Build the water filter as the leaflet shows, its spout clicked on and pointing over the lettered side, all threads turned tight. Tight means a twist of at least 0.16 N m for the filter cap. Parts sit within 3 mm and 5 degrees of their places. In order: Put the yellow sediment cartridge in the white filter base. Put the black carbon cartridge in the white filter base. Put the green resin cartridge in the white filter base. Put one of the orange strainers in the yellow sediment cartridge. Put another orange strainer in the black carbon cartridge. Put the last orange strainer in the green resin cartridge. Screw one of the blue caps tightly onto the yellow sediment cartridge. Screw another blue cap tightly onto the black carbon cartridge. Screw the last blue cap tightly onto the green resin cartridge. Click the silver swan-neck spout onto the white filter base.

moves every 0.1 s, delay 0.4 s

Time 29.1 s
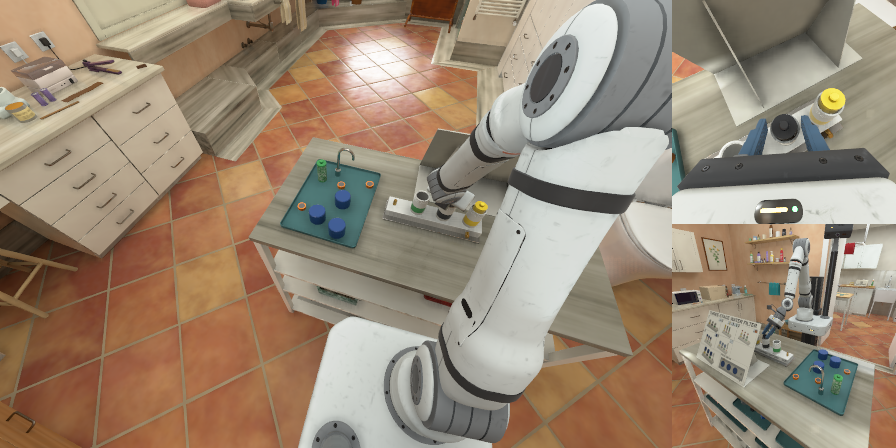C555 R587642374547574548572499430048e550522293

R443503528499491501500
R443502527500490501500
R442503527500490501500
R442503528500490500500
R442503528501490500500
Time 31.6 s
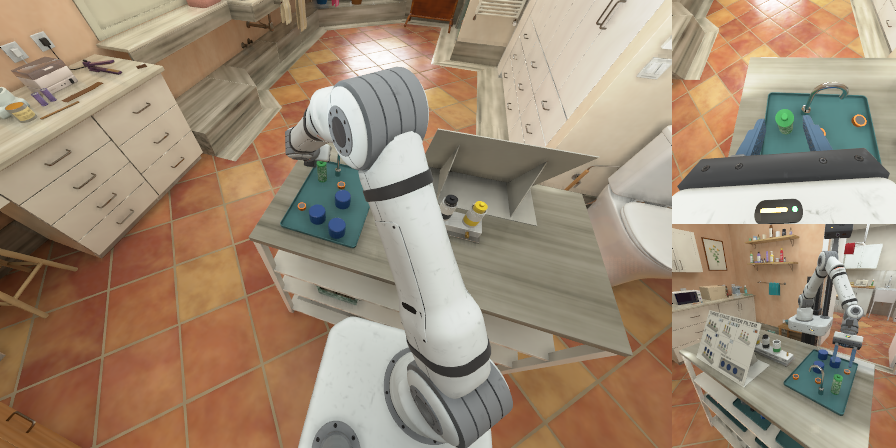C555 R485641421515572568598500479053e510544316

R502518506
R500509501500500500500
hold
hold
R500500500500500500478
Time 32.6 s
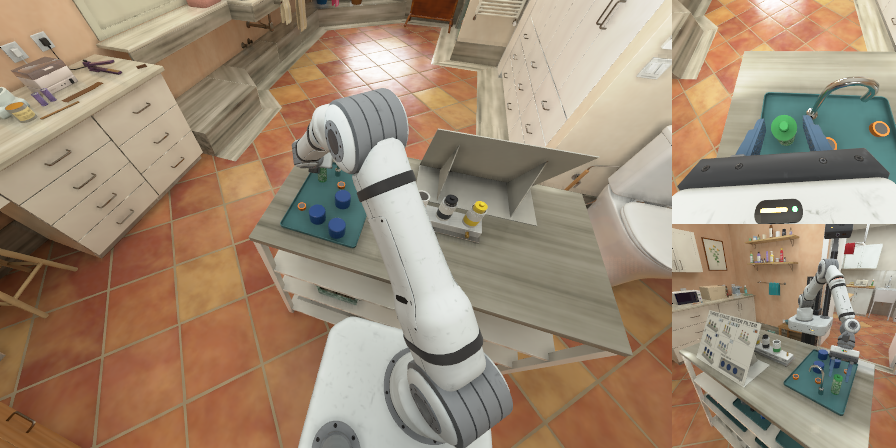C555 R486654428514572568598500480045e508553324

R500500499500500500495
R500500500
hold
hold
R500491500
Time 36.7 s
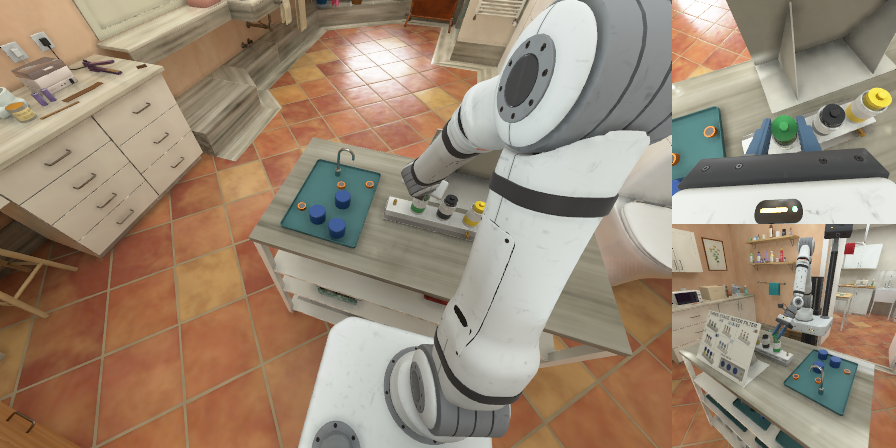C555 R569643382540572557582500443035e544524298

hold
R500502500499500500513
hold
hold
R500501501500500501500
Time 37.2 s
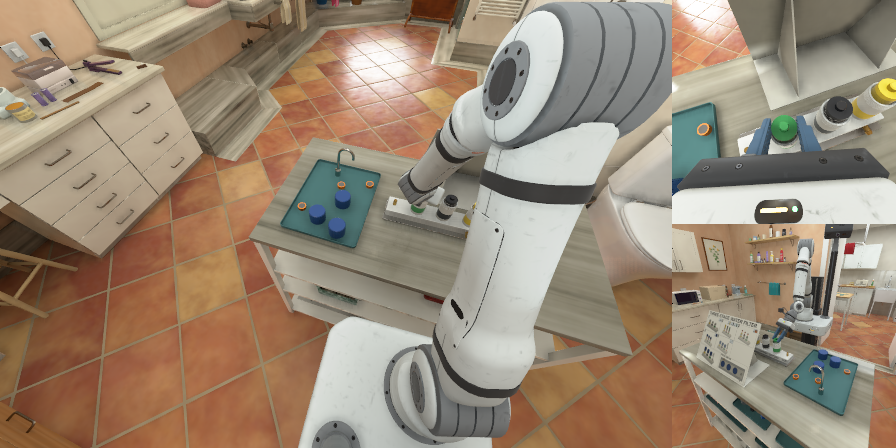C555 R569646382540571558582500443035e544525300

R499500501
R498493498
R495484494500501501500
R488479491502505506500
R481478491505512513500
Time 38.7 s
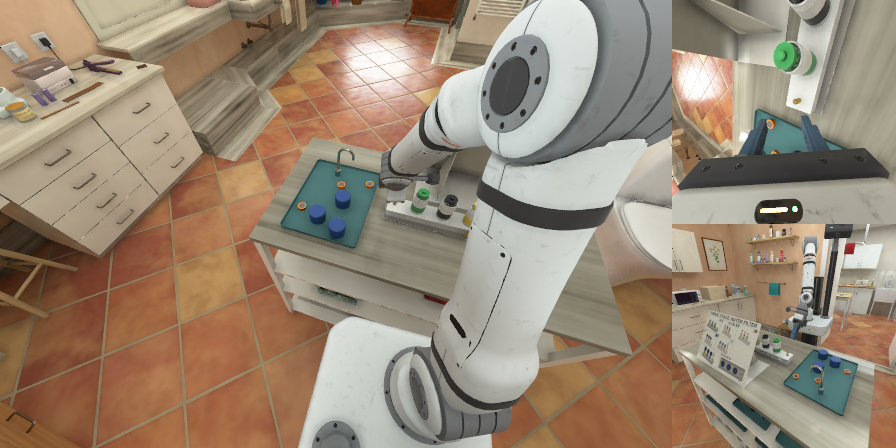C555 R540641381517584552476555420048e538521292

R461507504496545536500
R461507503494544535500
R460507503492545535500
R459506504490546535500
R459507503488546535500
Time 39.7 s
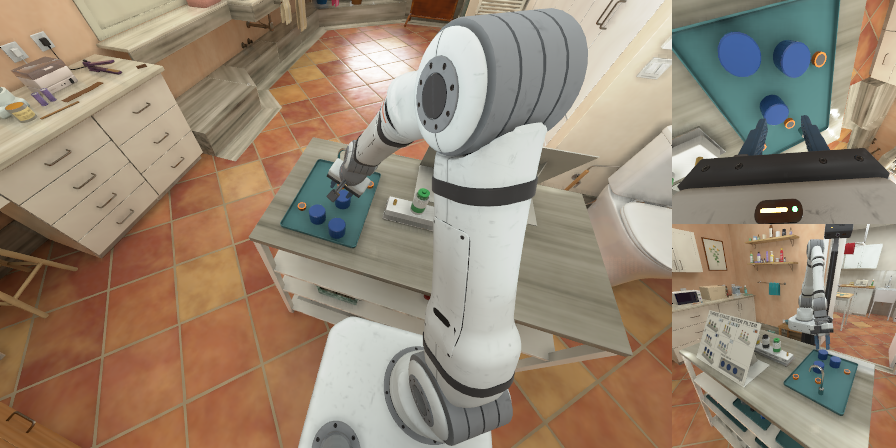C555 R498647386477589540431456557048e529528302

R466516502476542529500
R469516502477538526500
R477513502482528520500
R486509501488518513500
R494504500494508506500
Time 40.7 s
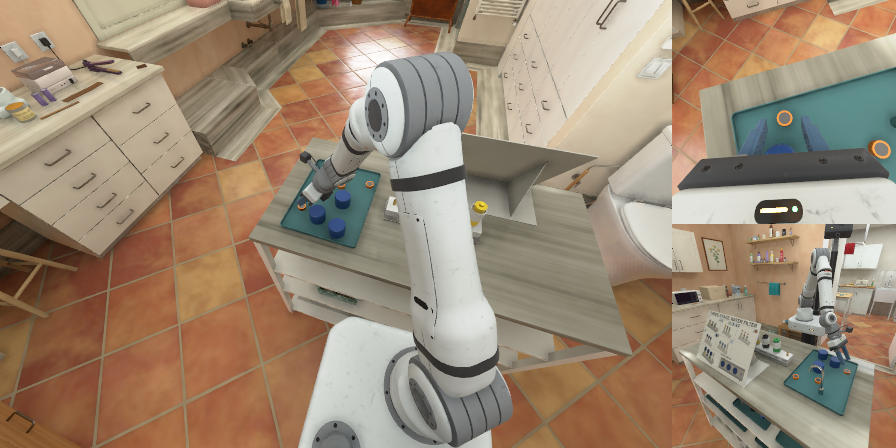C555 R472658388450581531552500585048e520539316

R493514505
R489523507
R488526508
R491524505
R495518503500500500477
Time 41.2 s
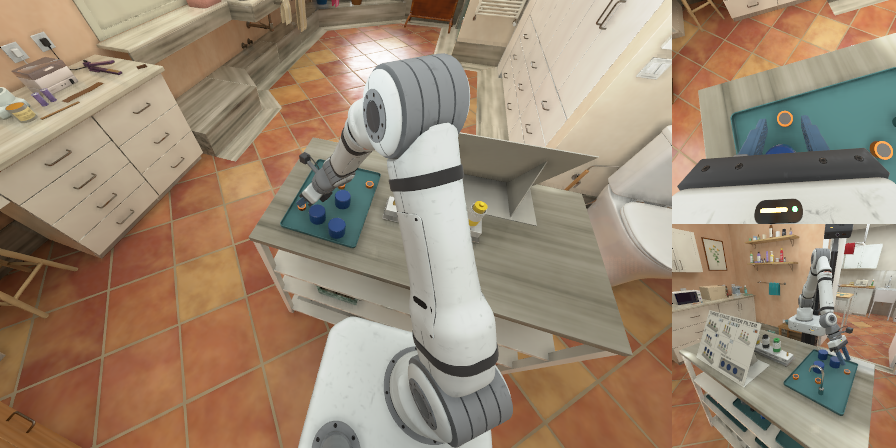C555 R471661389450581531552500585048e519541318

R499510501
hold
hold
hold
hold
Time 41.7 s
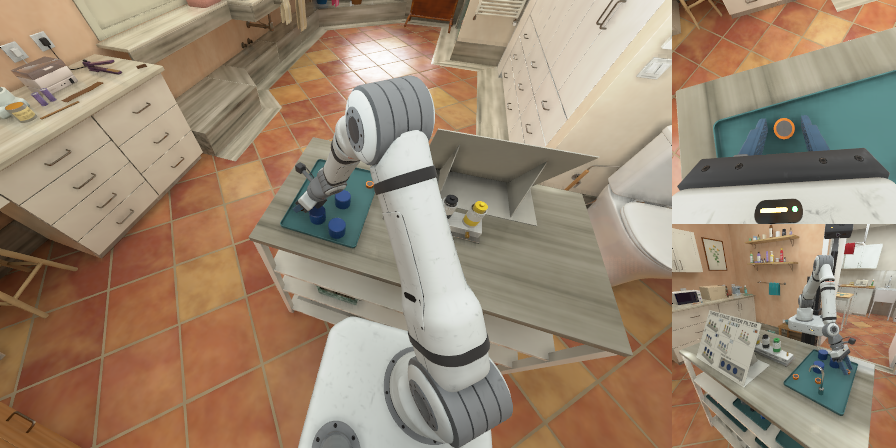C555 R467672392450581530552500585048e515549324

hold
R500500499500500500495
hold
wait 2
R500492500
R501482500
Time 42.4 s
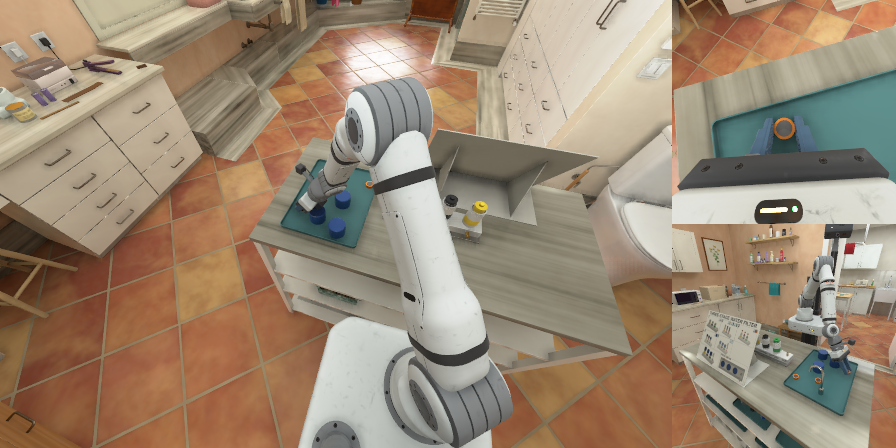C555 R467672392450581531552500585029e515549324

R505469499500501500500
R513462497499503500500
R530467493498507499500
R546477490498510498500
R557485488498512497500
R561489487497513497500
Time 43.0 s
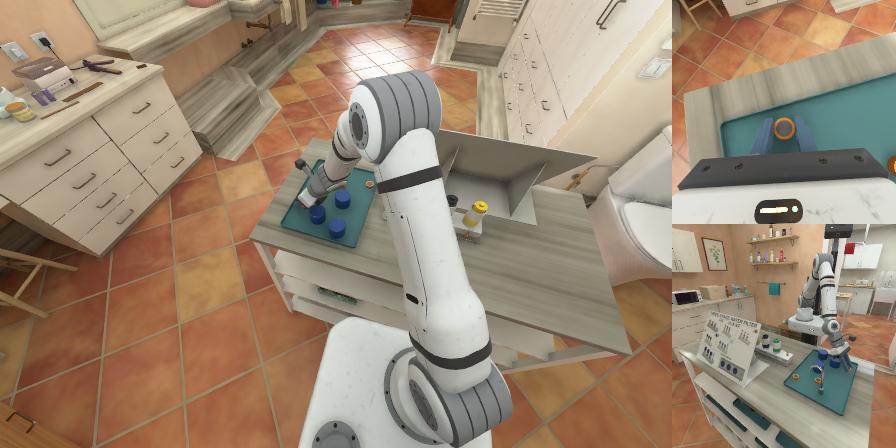C555 R468663391451581531553500585029e519542318

R562491486497514498500
R563492486498515498500
R563492486499514498500
R563491485499514498500
R563491486499514498500
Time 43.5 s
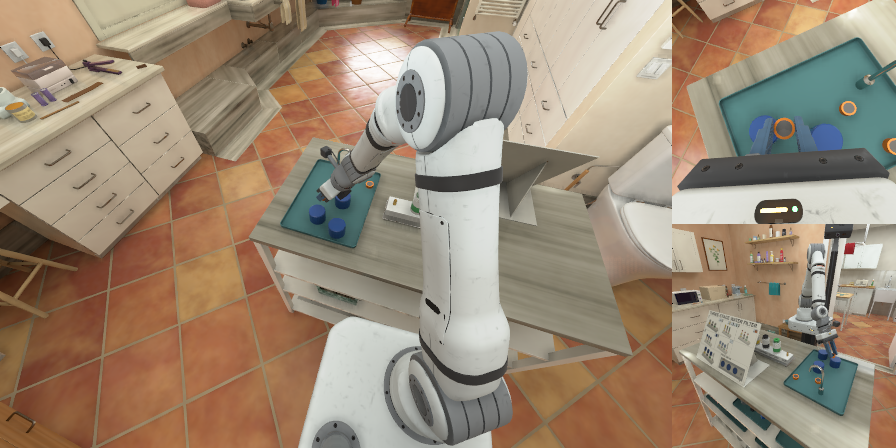C555 R494652386460584537569501573029e532530307

R563491486499515498500
R562491486500515499500
R563491486501514499500
R563491486501514499500
R563491487501515499500
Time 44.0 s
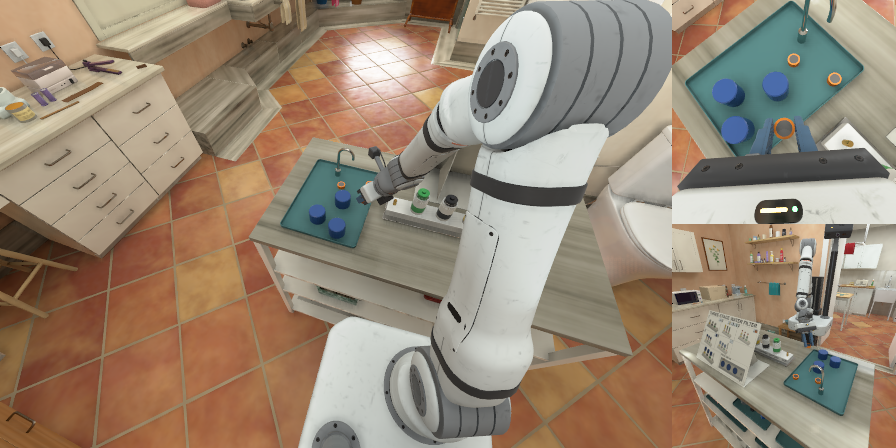C555 R527648378472585544585501553029e544523296

R563491486501515500500
R564490486502514500500
R564491486502514500500
R562491487502514500500
R559491488503514500500
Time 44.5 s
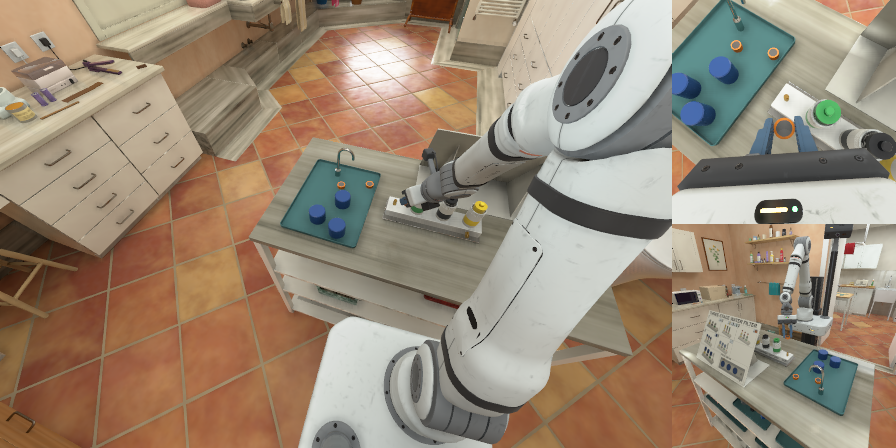C555 R559643370485585551596500529029e554520286

R554491489503512500500
R541493491502509500500
R526496495501506500500
R512499498
hold
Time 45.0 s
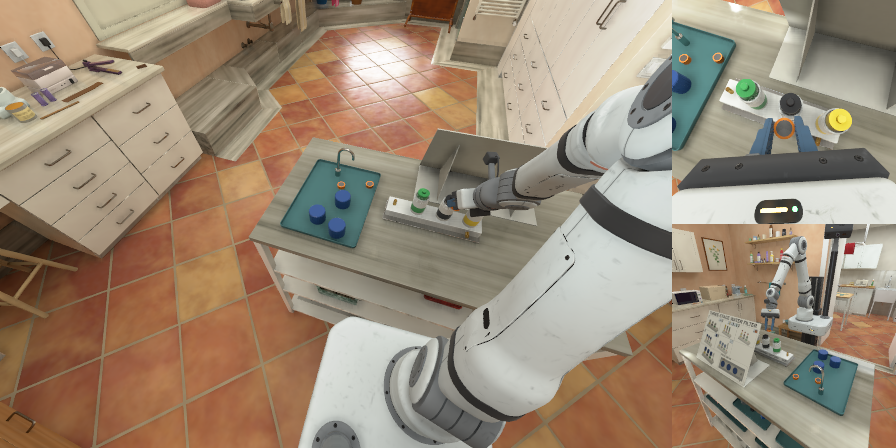C555 R591638363497582557600500504029e561519280

hold
hold
R504500505
R509500510
R515501516
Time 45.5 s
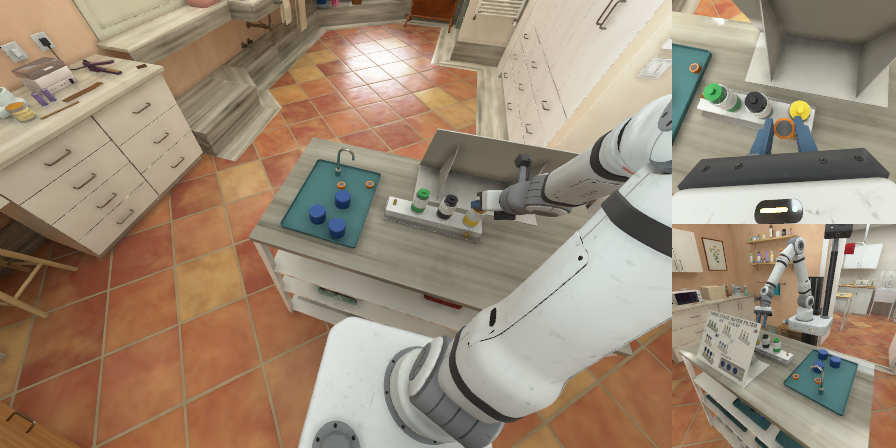C555 R600636361501581558600500498029e563519279

R517503519
R513507515
R507511507
R502512502
R501511500
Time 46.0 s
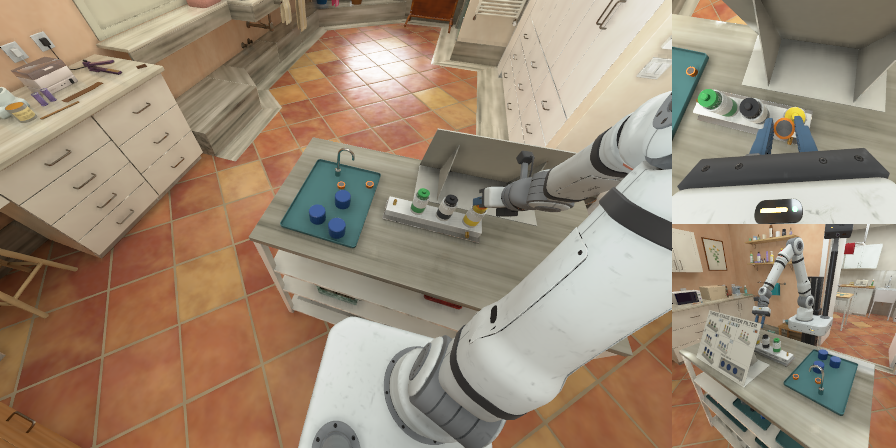C555 R605636366501581558600500498029e567521284

R500507500
hold
hold
hold
R500500500500500500513
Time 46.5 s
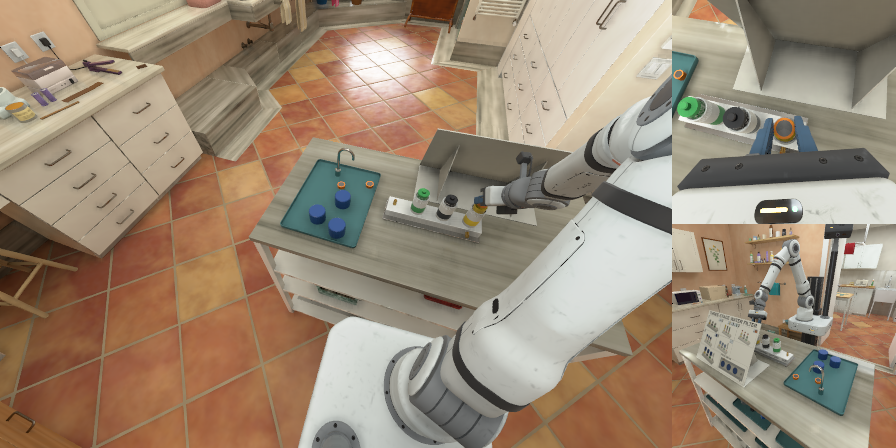C555 R608642369501581558600500498029e571524288

hold
hold
hold
hold
hold
R500499499
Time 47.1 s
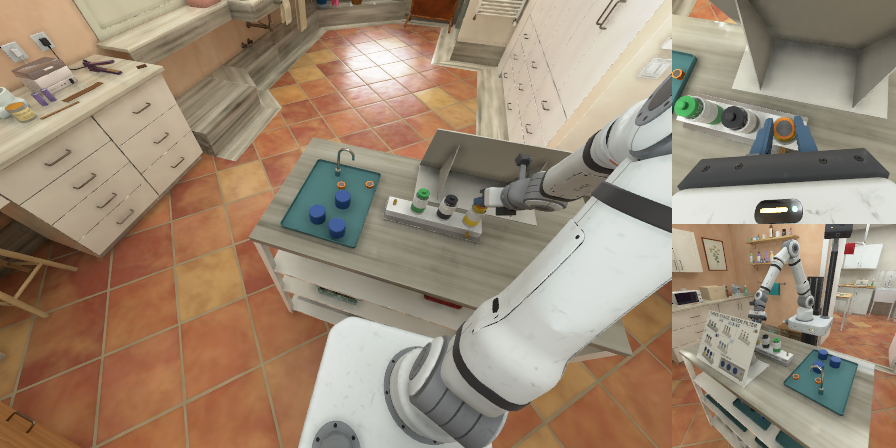C555 R608642369501581558600500498034e571524288

R499492497
R497485496500499500505
R489482500500496500500
R478484509499493500500
R464488522498488500500
R452492531498484501500
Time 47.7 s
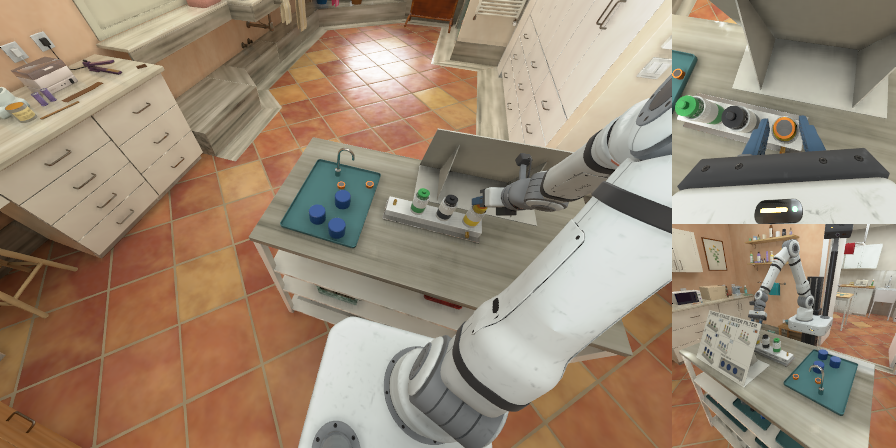C555 R607640368501581558600500498042e569523285

R446497535499481501500
R444501536500480502500
R444507536501480502500
R445513536502481502500
R447521534503482502500
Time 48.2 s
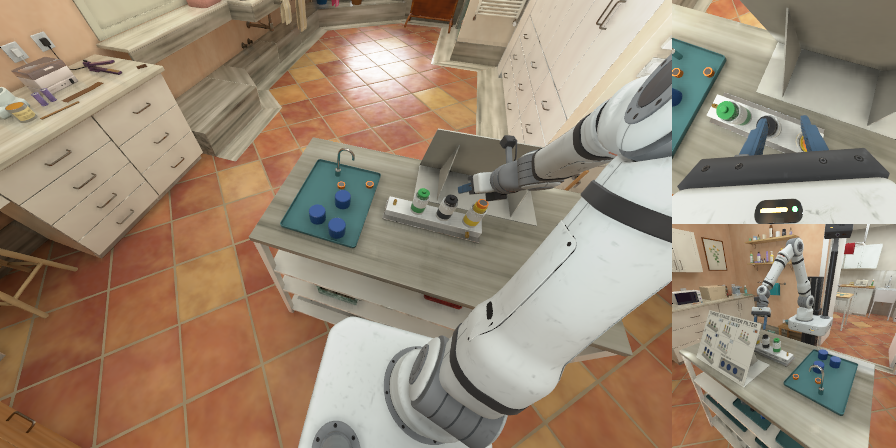C555 R590634378490583556598501517047e563522289

R449527532504483502500
R451531531504483503500
R452533531504483503500
R455532529505484503500
R459528526506485503500
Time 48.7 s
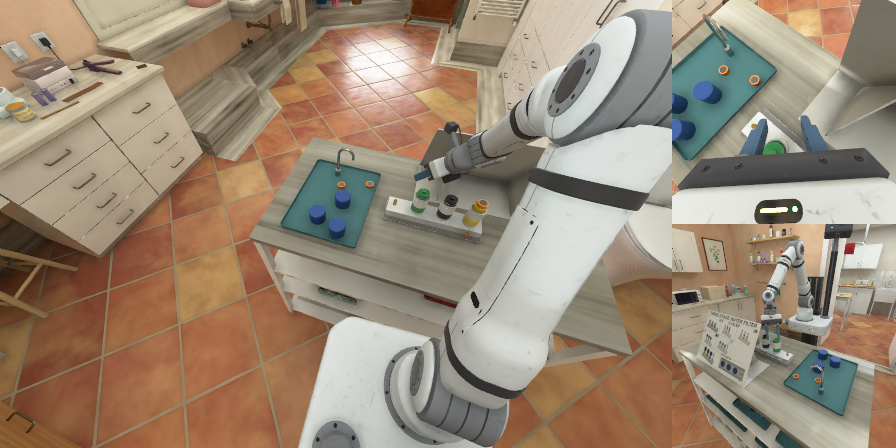C555 R562640396469581550587502550047e559530306

R469519519505488503500
R481512512504492502500
R491505506
hold
hold
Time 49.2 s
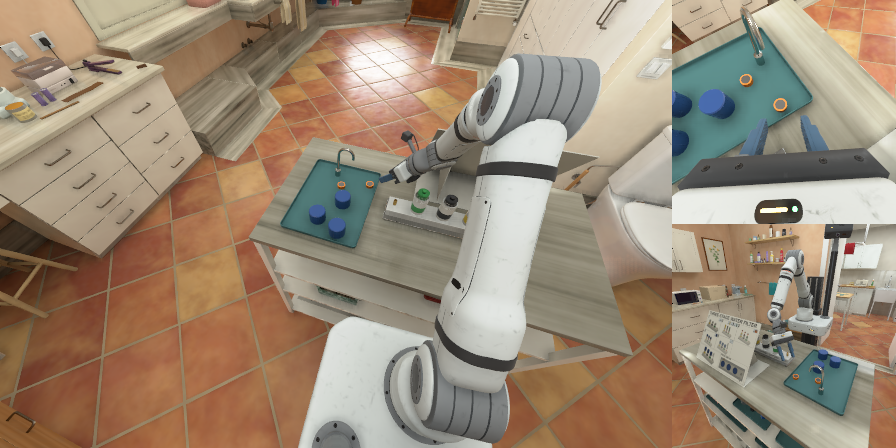C555 R539655411452576545569501572047e556545324

hold
hold
R497506503
R492514506
R488523510
R487528512
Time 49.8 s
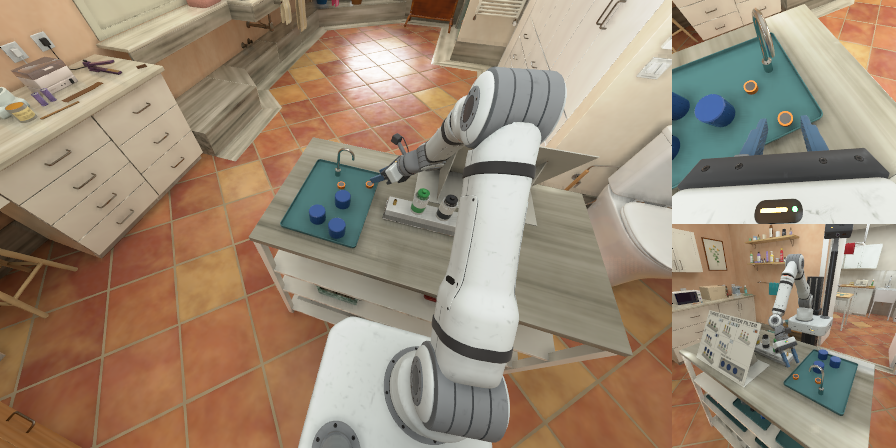C555 R535658413449574544566500576047e555547326

R490525509
R495519505
R499509501
hold
hold
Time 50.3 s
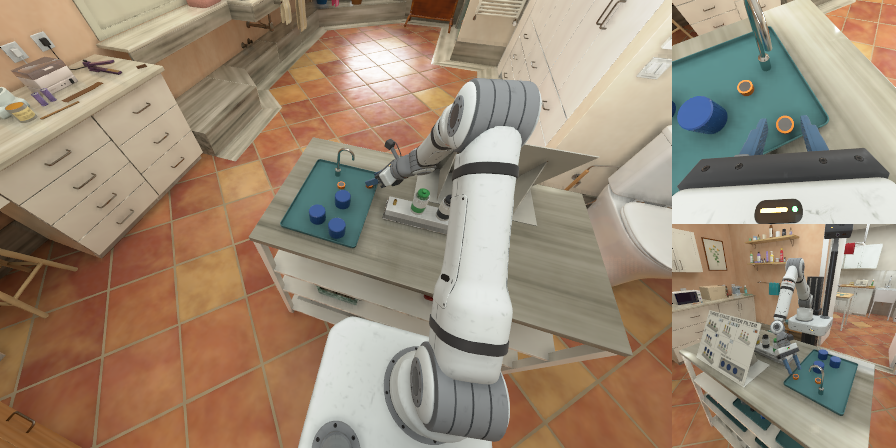C555 R531667418449574544566500576047e553555333

R500500500500500500478
hold
hold
R500500499
hold
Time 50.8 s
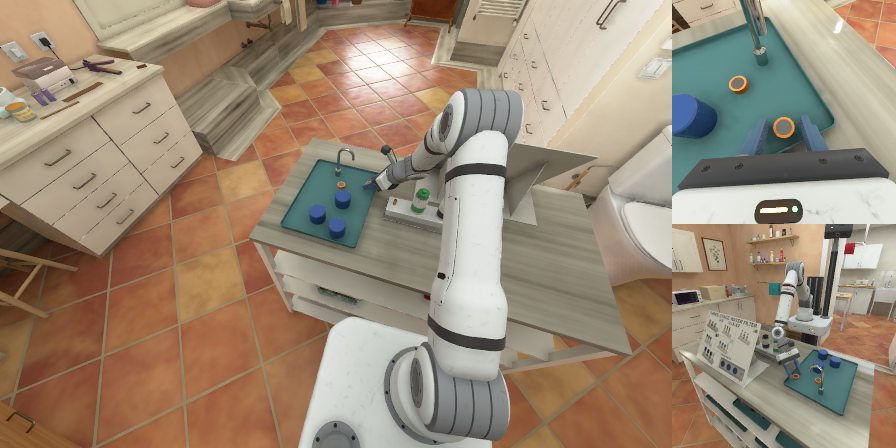C555 R530671419449574544566500575047e553557335

hold
hold
R500500500500500500495
hold
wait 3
R500493500
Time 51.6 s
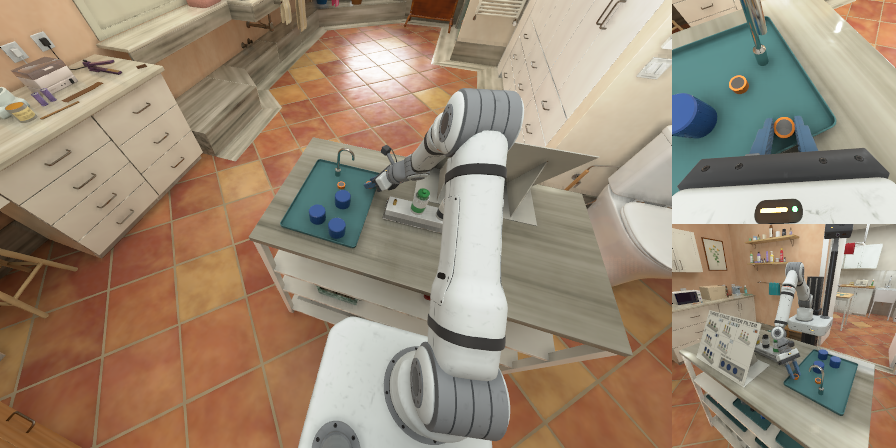C555 R530671418449574544566500576029e553557335

R501484499
R505470495500501500500
R511462489500503500500
R523462478499506499500
R533467468498509499500
R538470463499511499500
R538471461499511499500
R538471461499511499500
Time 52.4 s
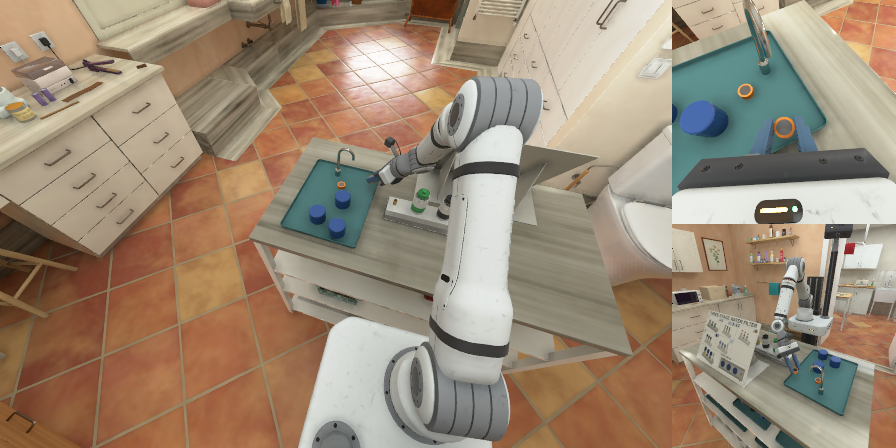C555 R533659415451574546568500573029e554545325

R539471462499511500500
R539471462499511500500
R539472461500511500500
R540476460500511500500
R541481460500512500500
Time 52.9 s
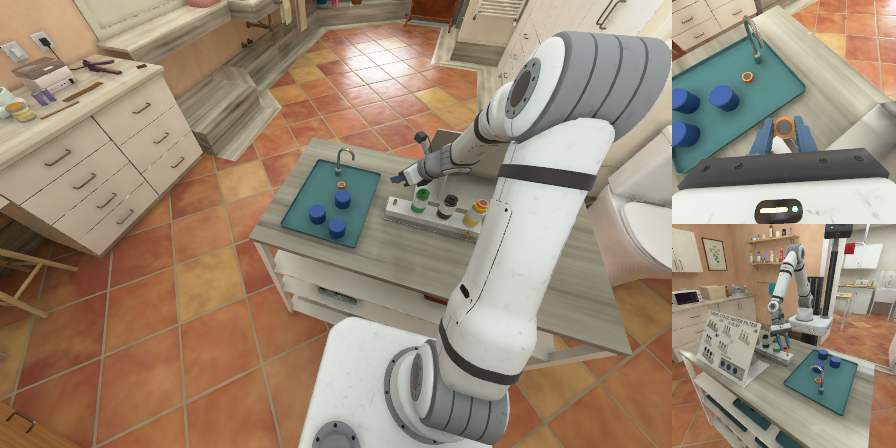C555 R553643396462575554581500559029e559529303

R540494462501512500500
R536506466501511501500
R525513476501508501500
R515512487500505500500
R506508494
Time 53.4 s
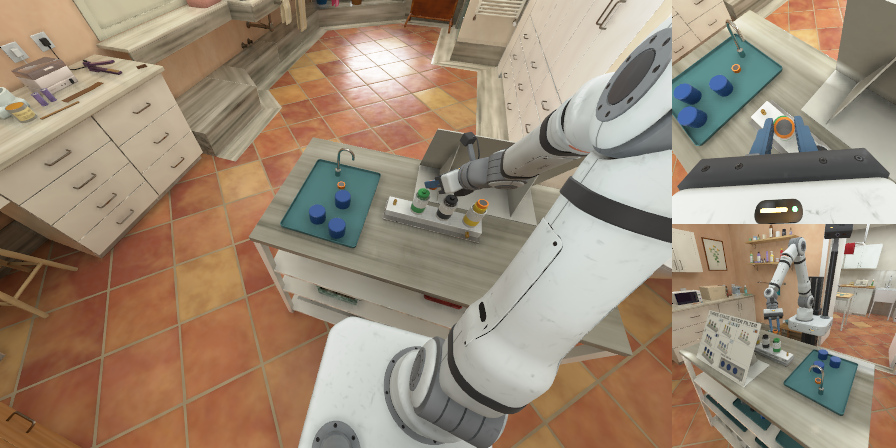C555 R573631375473575561591500541029e560519283

R502503498500501500500
hold
hold
R502500506
R505501512
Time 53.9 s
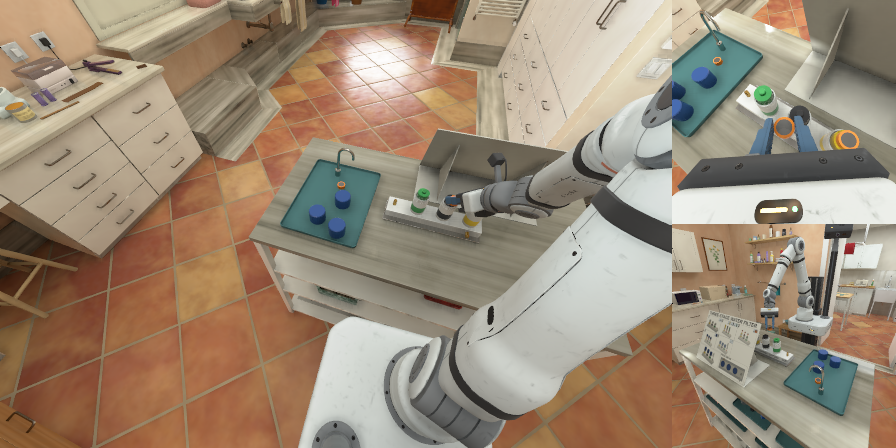C555 R583635366479574564595500531029e563520281

R509503520
R510504523
R507508517
R503512508
R501512502
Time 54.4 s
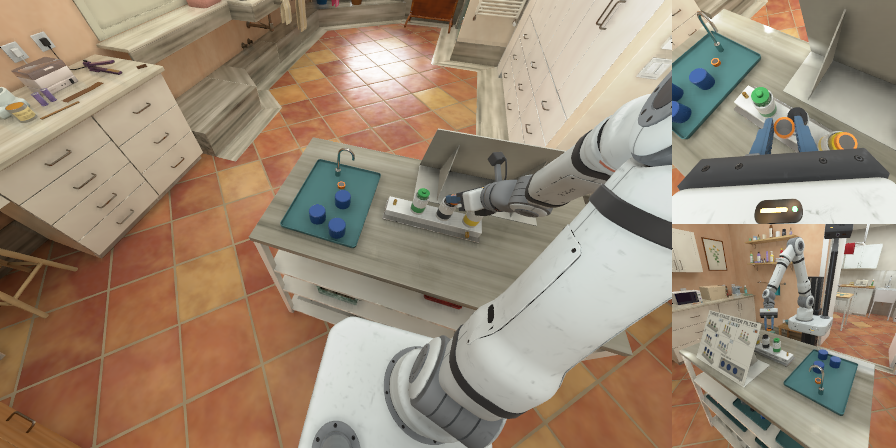C555 R584636369479574564595500531029e565521285

R500511500
R500506500
hold
hold
R500501500499500500513
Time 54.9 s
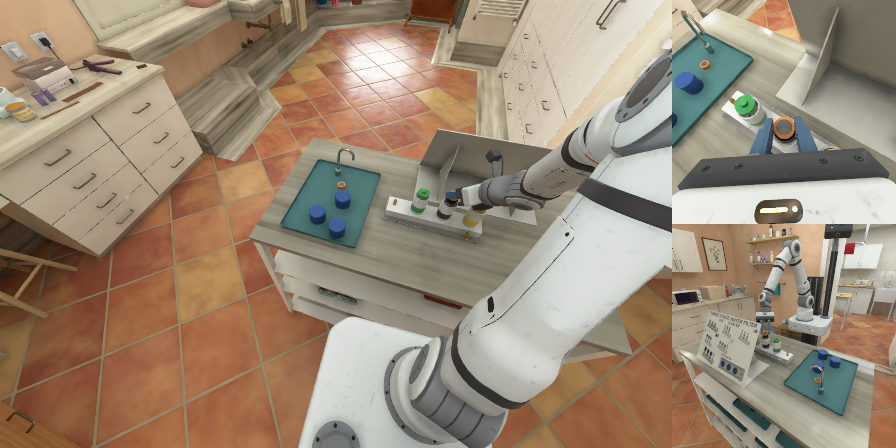C555 R587641375479573564595500531029e569525291

hold
hold
hold
hold
hold
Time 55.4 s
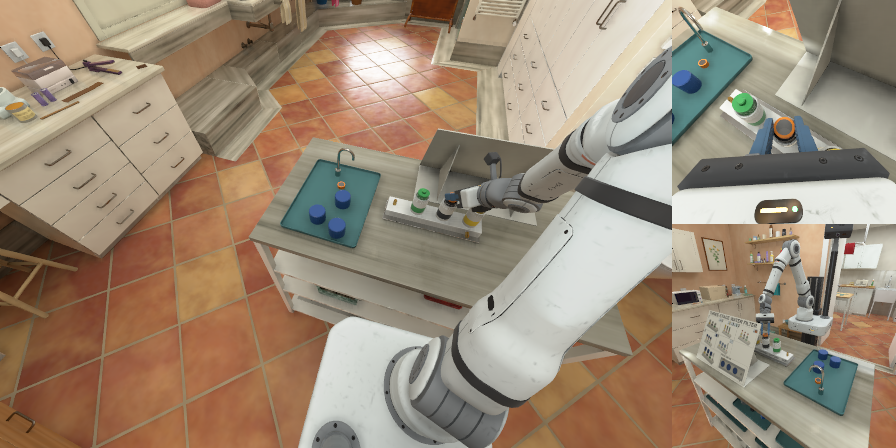C555 R587642375479574564595500531029e569525292

R500498499
R501493497
R501486494
R498479493500499500500
R493478495500497499505
R479488505499493499500
